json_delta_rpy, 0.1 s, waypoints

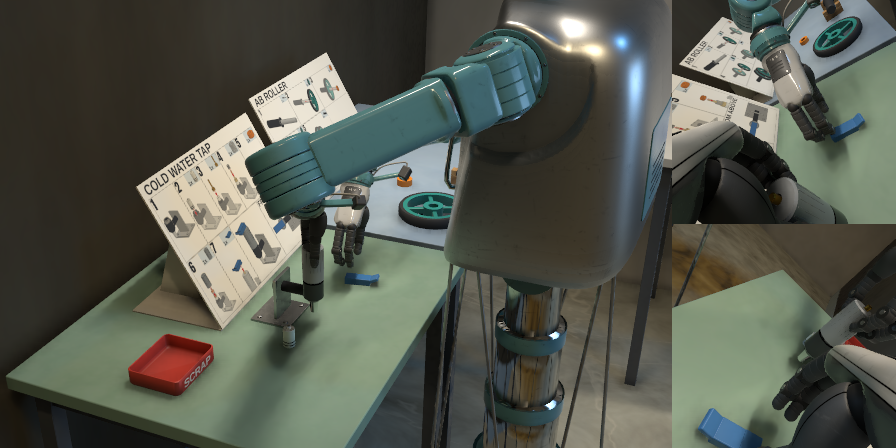R 369 -24 63, 0 0 -100, -5 100 0, 37, tips 15 21 124, 21 73 126, 4 72 125. L 368 134 142, -1 0 -100, -53 85 0, 32, tips 14 -22 124, 22 -69 125, 4 -69 125. Base. Camera -300 1354 886, 41 -80 -44, -89 -45 -1

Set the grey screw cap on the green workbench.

{"right": {"position": {"x": -0.5, "y": -0.3, "z": -0.1}, "rotation": {"roll": -0.2, "pitch": -0.1, "yaw": 0.0}, "thumb": {"thumb_x": -0.7, "thumb_y": -0.6, "thumb_z": -0.3}, "index": {"index_x": 0.0, "index_y": 0.4, "index_z": -0.8}, "middle": {"middle_x": 0.0, "middle_y": -0.2, "middle_z": -0.1}}, "left": {"position": {"x": 2.8, "y": 0.3, "z": 0.1}, "rotation": {"roll": 0.1, "pitch": -0.4, "yaw": 35.2}, "grip": 0.19, "thumb": {"thumb_x": 3.1, "thumb_y": -11.8, "thumb_z": -2.0}, "index": {"index_x": -1.1, "index_y": 5.9, "index_z": -1.3}, "middle": {"middle_x": 0.2, "middle_y": 3.6, "middle_z": -1.0}}, "base": {"forward": -0.2, "left": -0.1, "turn_left": 0.0}}
